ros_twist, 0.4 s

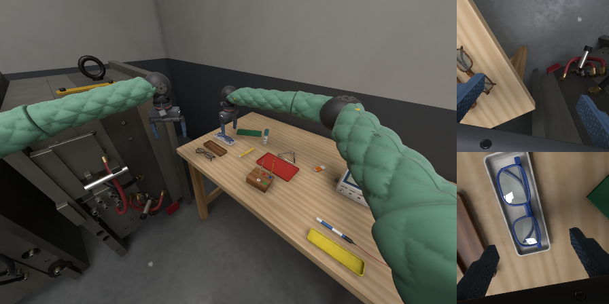R 961 -86 884, 0 0 -100, 62 -79 0, 85. L 761 196 987, 0 0 -100, 0 100 0, 110. Camera 152 -6 1348, 78 -7 -62, -9 -100 0

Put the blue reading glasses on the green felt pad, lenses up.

right_twist: {linear: {x: -0.035, y: -0.027, z: -0.021}, angular: {x: 0.00, y: 0.00, z: 0.00}}
right_gripper: {position: 0.045}
left_twist: {linear: {x: 0.000, y: 0.000, z: 0.000}, angular: {x: 0.00, y: 0.00, z: 0.00}}
left_gripper: {position: 0.110}
